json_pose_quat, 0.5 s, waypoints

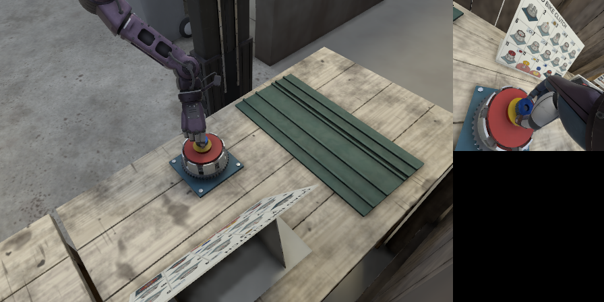R 325 -413 126, 0 1 -100, 85 -53 -1, 21, tips 14 16 105, 12 61 106, 5 38 59, -9 34 52, -18 33 47. Base. Camera 842 -694 792, -51 36 -78, 63 78 -5
{"arm": {"position": [0.325, -0.413, 0.126], "rotation": [0.004, -0.874, -0.486, 0.000], "gripper": 0.021, "thumb": [0.014, 0.016, 0.105], "index": [0.012, 0.061, 0.106], "middle": [0.005, 0.038, 0.059], "ring": [-0.009, 0.034, 0.052], "little": [-0.018, 0.033, 0.047]}, "base": [0.000, 0.000, 0.000]}

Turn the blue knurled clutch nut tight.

{"arm": {"position": [0.325, -0.412, 0.126], "rotation": [0.004, -0.874, -0.486, 0.001], "gripper": 0.015, "thumb": [-0.005, 0.021, 0.104], "index": [0.030, 0.056, 0.105], "middle": [0.005, 0.038, 0.058], "little": [-0.018, 0.034, 0.046]}}
